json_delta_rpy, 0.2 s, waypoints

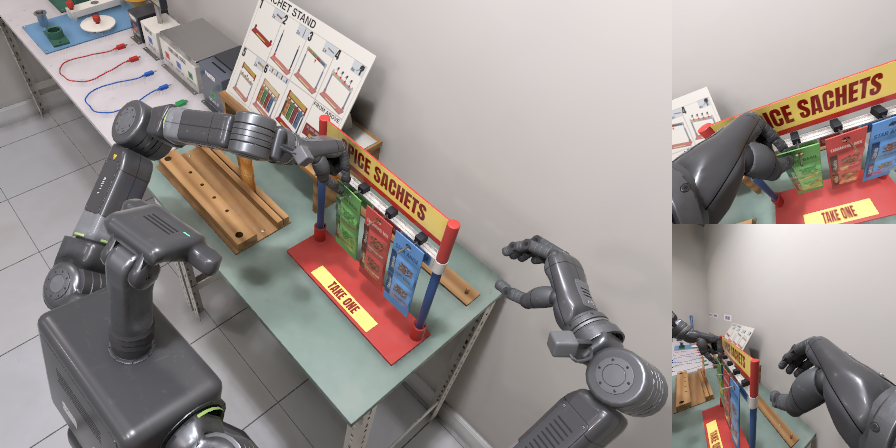R 539 -360 394, 8 78 -61, 75 36 56, 36, tips 15 21 124, 21 72 125, 4 72 125, -12 73 122, -27 75 109. L 545 -9 308, 22 -34 -91, -97 -2 -22, 0, tips 16 -39 124, 17 -53 126, 6 -43 69, -10 -41 61, -21 -40 56. Base. Camera 13 -479 1003, 49 44 -75, 71 -70 5

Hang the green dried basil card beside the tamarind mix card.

{"right": {"position": {"x": 0.2, "y": -0.1, "z": -0.1}, "thumb": {"thumb_x": 0.1, "thumb_y": 0.1, "thumb_z": 0.0}, "index": {"index_x": 0.0, "index_y": -0.1, "index_z": 0.0}, "middle": {"middle_x": 0.0, "middle_y": -0.2, "middle_z": 0.2}, "ring": {"ring_x": 0.0, "ring_y": -0.7, "ring_z": -0.1}, "little": {"little_x": 0.4, "little_y": -0.5, "little_z": -0.2}}, "left": {"position": {"x": 6.4, "y": -0.5, "z": -1.8}, "rotation": {"roll": -0.1, "pitch": -1.1, "yaw": 0.0}, "thumb": {"thumb_x": 0.7, "thumb_y": -3.2, "thumb_z": -0.9}, "index": {"index_x": 0.0, "index_y": 2.5, "index_z": -1.0}, "middle": {"middle_x": 0.0, "middle_y": -0.1, "middle_z": 0.8}, "ring": {"ring_x": -0.1, "ring_y": 0.2, "ring_z": 0.6}, "little": {"little_x": 0.2, "little_y": 0.0, "little_z": 0.7}}, "base": {"forward": -0.1, "left": 0.1, "turn_left": 0.0}}
